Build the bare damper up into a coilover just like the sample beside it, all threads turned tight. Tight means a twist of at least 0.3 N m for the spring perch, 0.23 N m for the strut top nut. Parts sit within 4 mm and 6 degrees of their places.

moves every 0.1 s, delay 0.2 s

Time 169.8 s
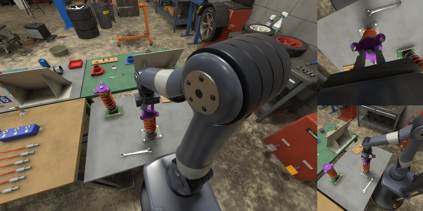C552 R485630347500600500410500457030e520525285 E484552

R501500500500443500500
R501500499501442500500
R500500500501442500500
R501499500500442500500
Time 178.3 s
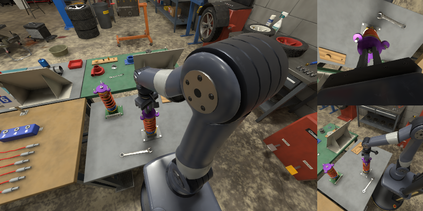C552 R485630347500600501418501443017e520525285 E484552

R501500497499558501500
R500500497499557501500
R500500497499558501500
R500500497499558501500
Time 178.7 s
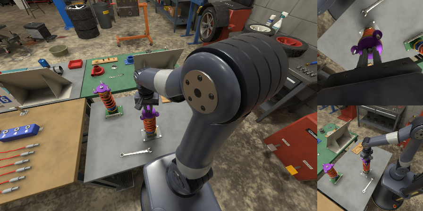C552 R485630347501600501403500525017e520525285 E484552

R499500498499558501500
R499500498499558502500
R499500498499559502500
R499499498499558501500
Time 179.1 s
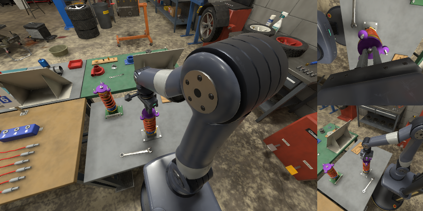C552 R485630347501600501457500590017e520525285 E484552

R499499498499558501500
R499499499500558501500
R499499499500554501500
R499499499500534501500
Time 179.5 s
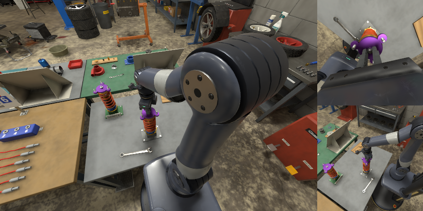C552 R485630347500600500542499591017e520525285 E484552

R499499499500512501500
hold
hold
R499499499500500501513
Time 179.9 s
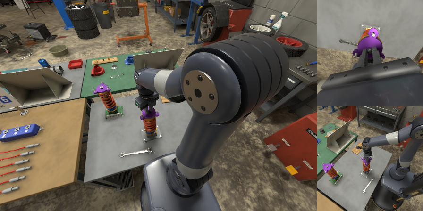C552 R485630347500600501575499566017e520525285 E484552

R499499499500496500500
R500500500500476500500
R501500500500454500500
R501500500500443500500
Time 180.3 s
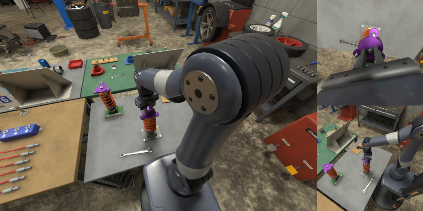C552 R485630347501600501570499571030e520525285 E484552

R500499500500442500500
R500500500500442500500
R501500500500442500500
R501500500500442500500
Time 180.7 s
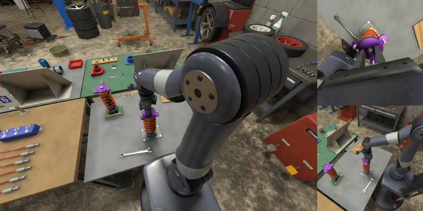C552 R485630347500600500495500600030e520525285 E484552

R501499500500442500500
R501499500501442500500
R501500500501442500500
R500500499500442499500
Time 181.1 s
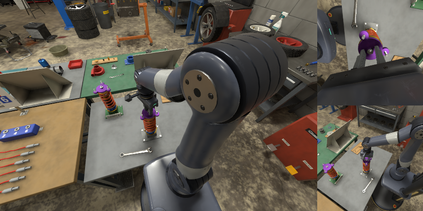C552 R485630347500600500420500560030e520525285 E484552

R500500499500442499500
R501500500500442500500
R501499500500442500500
R501499500501442500500
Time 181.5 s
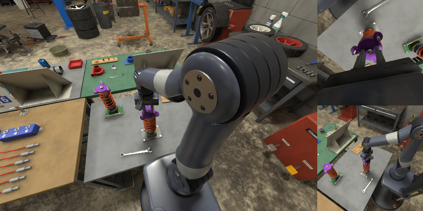C552 R485630346500600500402500478030e520525285 E484552

R501500500501442500500
R501500500500442500500
R500500500500443500500
R500500500501442500500
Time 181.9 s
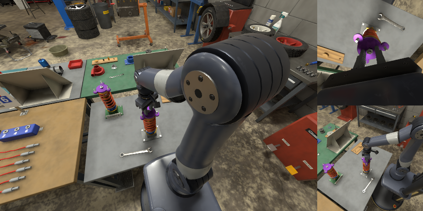C552 R485630347500600500454500411030e520525285 E484552

R501500500501441499500
R501499500500442499500
R501499500500442500500
R501500500501443500500
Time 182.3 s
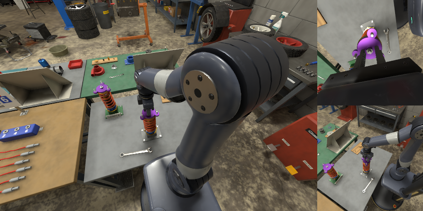C552 R485630347500600500540500408030e520525285 E484552

R501500500501447500483
R500499500500466500500
R500499500500487500500
hold
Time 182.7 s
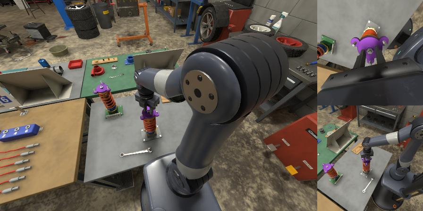C552 R485630347500600500593500464022e520525285 E484552

R500500500500504500500
R500500500500525500495
R500500500500546501500
R501500500500556501500
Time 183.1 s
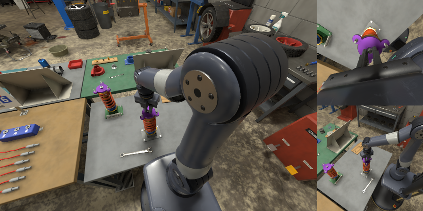C552 R485630347500600500593500462017e520525285 E484552

R501500499500558500500
R501500499499558500500
R501500499499558501500
R501500499499558501500
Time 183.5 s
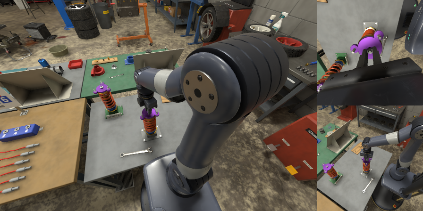C552 R485630347500600501534501406017e520525285 E484552

R501500499499559500500
R501500498499558500500
R501500498499557501500
R501500498499558501500
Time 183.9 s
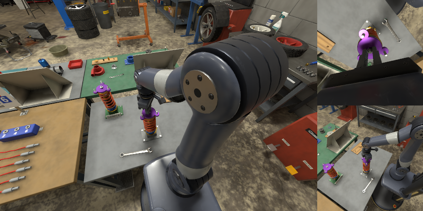C552 R485630347500600501450501413017e520525285 E484552

R501500498499559501500
R501500498499558501500
R500500498499557501500
R500500498499558501500
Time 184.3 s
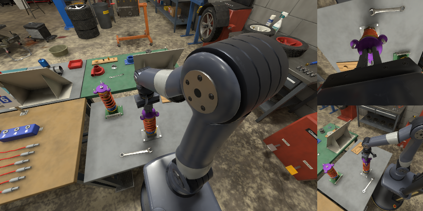C552 R485630347500600501401500483017e520525285 E484552

R500500498499558501500
R500500498499558501500
R500500498499558501500
R499500498499558501500
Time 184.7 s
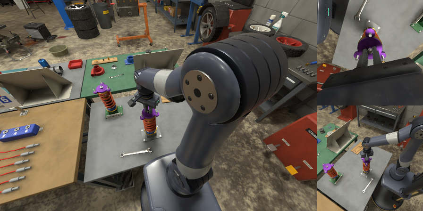C552 R485630347501600501423500564017e520525285 E484552

R499500498499558501500
R499500498499557501500
R499500498500559501500
R499500499500558501500
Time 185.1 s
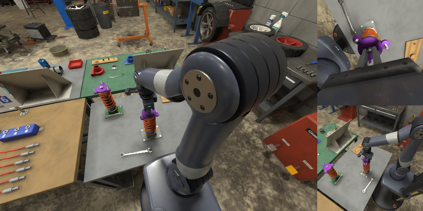C552 R485630347501600500499500600017e520525285 E484552

R499500499500554501500
R499500499500533501500
R499500499500512501500
hold
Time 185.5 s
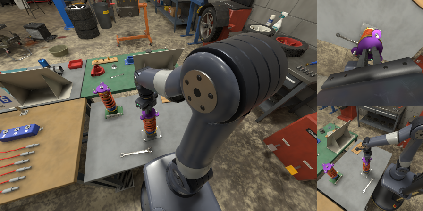C552 R485631347501600501571499570017e520525285 E484552

hold
R500500500500500500500
hold
hold
hold
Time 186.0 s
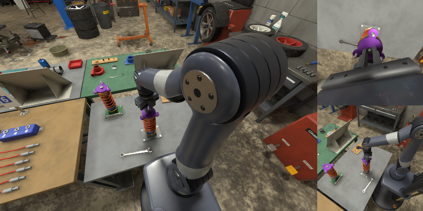C552 R485631347501600501575499566017e520525285 E484552

R500500500500500500500
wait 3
R500500500500500500513
hold
R500500499499495501500
R500499499499475501500
R500499500500454500500
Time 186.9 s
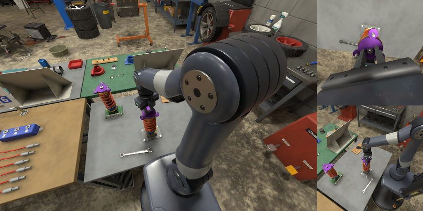C552 R485631347500600500573500568030e520525285 E484552

R501500500501444500500
R501500500501442500500
R501500500500441500500
R500500500500441500500
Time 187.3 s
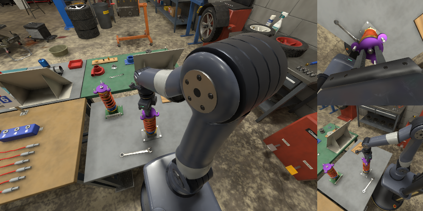C552 R485631347500600500506499600030e520525285 E484552

R501500500500442500500
R501499499501442500500
R501499500501443500500
R501500500500442499500
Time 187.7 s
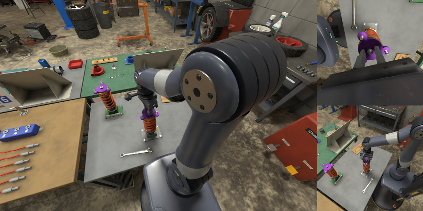C552 R485631347500600500427500568030e520525285 E484552

R500500500500443499500
R500500500500442500500
R501499500500441500500
R501499500500442500500
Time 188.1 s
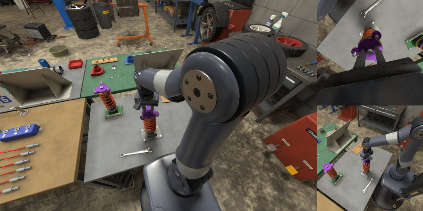C552 R485631347500600500401500488030e520525285 E484552

R501500500501443500500
R501500500501443500500
R501500499500442500500
R500500500500442500500
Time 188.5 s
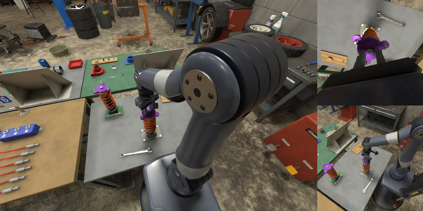C552 R485631347500600500445500416030e520525285 E484552

R500500500501442499500
R501499500501442499500
R501499499500442500500
R501500500500442500500
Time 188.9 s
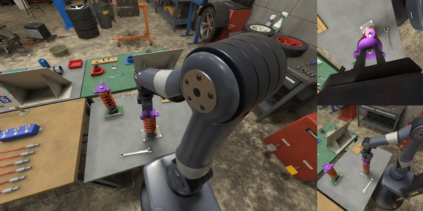C552 R485631347500600500529500404030e520525285 E484552

R501500500501442500500
R500500500501446500478
R500499500500467500500
hold
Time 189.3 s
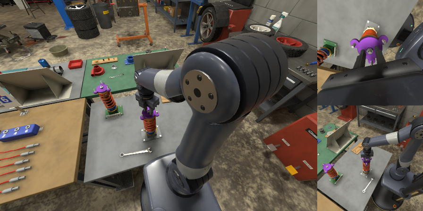C552 R485631347500600501591500458029e520525285 E484552

R501500500500498500500
hold
hold
R501500500500505500500
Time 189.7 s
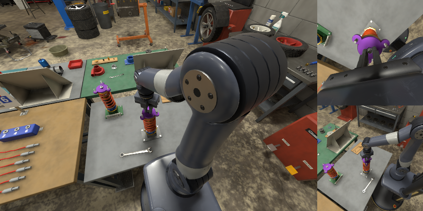C552 R485630347500600500595500469016e520525285 E484552

R501500500500525500500
R501500500500547500500
R501500500500557500500
R501500500500557501500
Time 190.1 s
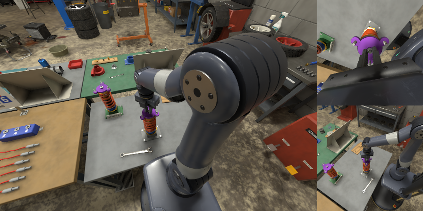C552 R485630347500600500577500436016e520525285 E484552

R501500500500559501500
R501500499499559500500
R501500499499558500500
R502500499499558501500
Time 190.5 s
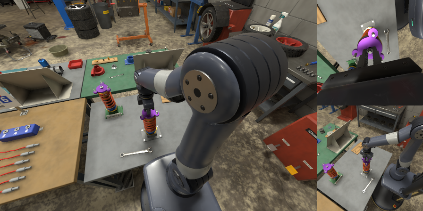C552 R485631347500600501500501400016e520525285 E484552

R502500498499559501500
R501500498499558500500
R501500498499559500500
R501500497499558501500
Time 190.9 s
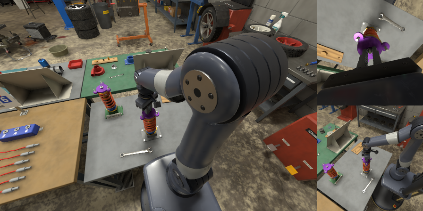C552 R485631347500600501423501436016e520525285 E484552

R501500497499559501500
R501500497499559501500
R500500497498559501500
R500500497499559501500
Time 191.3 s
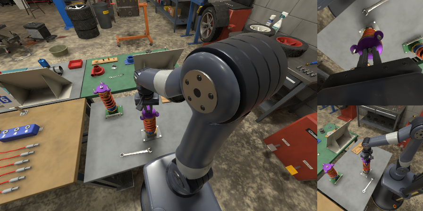C552 R485631347501600501402501519016e520525285 E484552

R500500497499559501500
R499500497499558502500
R499500498499551501500
R499499498499541501500
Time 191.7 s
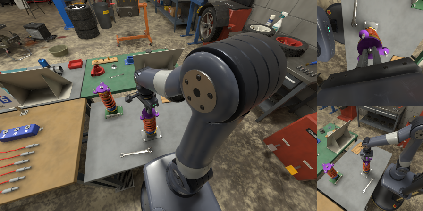C552 R485631347501600501451500587016e520525285 E484552

R499499498499526501500
R499499498500513501500
R499499498500507501500
R499499498500506501500
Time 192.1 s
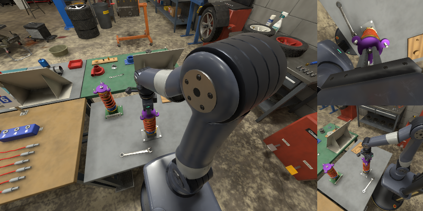C552 R485631347501600501489499599016e520525285 E484552

R499499498499506501500
R499499498499506501500
hold
hold
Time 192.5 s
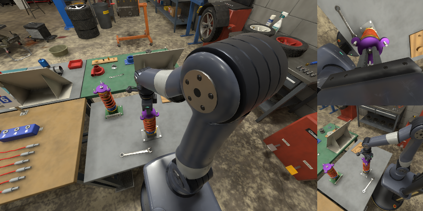C552 R485631347500600501497499600016e520525285 E484552

R500500499500500500500
hold
hold
hold
R500500500
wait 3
R501500500500500500516
hold
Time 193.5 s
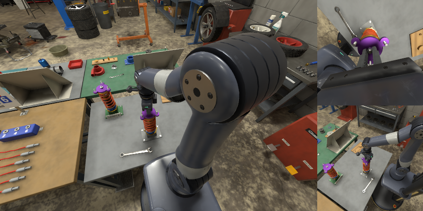C552 R485631347501600501498499600016e520525285 E484552

hold
hold
hold
R500494499
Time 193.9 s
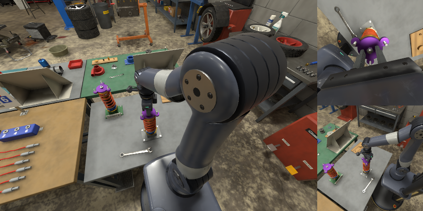C552 R485631347501600501498499600032e520525285 E484552

R500485498
R501474498
R504466498
R513463498
R524465496
